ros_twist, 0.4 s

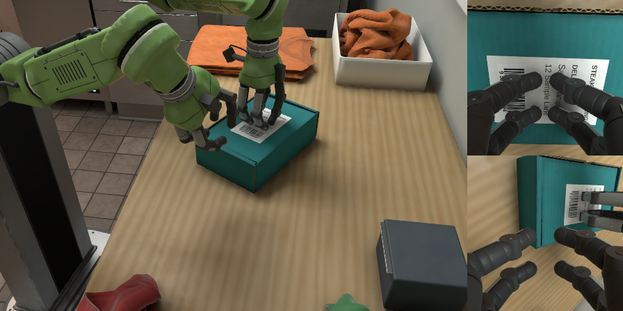R 501 -127 166, 19 54 -82, 26 78 57, 16, tips 18 -16 146, 18 16 146, -18 16 146, -18 -16 146. L 540 37 84, 2 0 -100, 38 93 0, 6, tips 18 11 146, 18 -11 146, -18 -11 146, -18 11 146. Base. Camera 709 -728 613, -22 75 -63, 96 28 0

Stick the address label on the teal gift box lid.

right_twist: {linear: {x: 0.003, y: 0.000, z: -0.002}, angular: {x: 0.00, y: 0.00, z: 0.00}}
right_gripper: {position: 0.016}
right_thumb: {thumb_x: 0.000, thumb_y: 0.000, thumb_z: 0.000}
right_index: {index_x: 0.000, index_y: 0.000, index_z: 0.000}
right_middle: {middle_x: 0.000, middle_y: 0.000, middle_z: 0.000}
right_ring: {ring_x: 0.000, ring_y: 0.000, ring_z: 0.000}
left_twist: {linear: {x: 0.002, y: -0.002, z: 0.038}, angular: {x: 0.00, y: 0.00, z: 0.00}}
left_gripper: {position: 0.007}
left_thumb: {thumb_x: 0.000, thumb_y: 0.000, thumb_z: 0.000}
left_index: {index_x: 0.000, index_y: 0.000, index_z: 0.000}
left_middle: {middle_x: 0.000, middle_y: -0.003, middle_z: 0.002}
left_ring: {ring_x: 0.000, ring_y: 0.000, ring_z: 0.002}
cmd_vel: {linear: {x: 0.000, y: 0.000}, angular: {z: 0.000}}
